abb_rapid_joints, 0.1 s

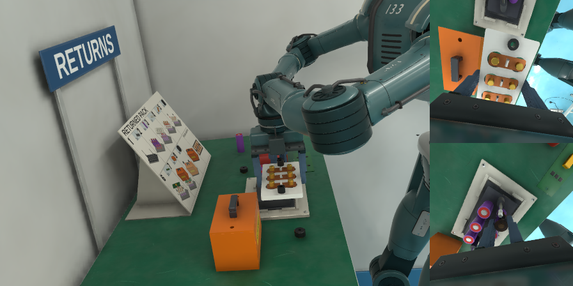R joints 68 39 -90 111 -111 83 -61, 393 -131 89, 1 0 -100, -72 -70 0, 25. L joints 77 41 -88 116 78 -88 -15, 386 129 158, 0 -1 -100, -100 1 0, 84. Torso joints 458. Base. Camera 366 1053 593, 16 -93 -34, -98 -11 -15
T_ROB_R: MoveAbsJ [68.4,39.0,-90.2,110.6,-111.3,83.2,-61.4], vmax, fine, tool0;
T_ROB_R: g_MoveTo 25.1;
T_ROB_L: MoveAbsJ [77.1,40.7,-88.0,116.3,78.3,-88.1,-15.0], vmax, fine, tool0;
T_ROB_L: g_MoveTo 84.4;
Set_torso [457.8];
Set_base [0.0,0.0,0.0];

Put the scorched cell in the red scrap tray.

T_ROB_R: MoveAbsJ [71.9,40.0,-87.6,113.5,-107.0,87.2,-60.7], vmax, fine, tool0;
T_ROB_R: g_MoveTo 17.2;
T_ROB_L: MoveAbsJ [77.1,40.8,-88.0,116.3,78.4,-88.1,-15.0], vmax, fine, tool0;
T_ROB_L: g_MoveTo 74.5;
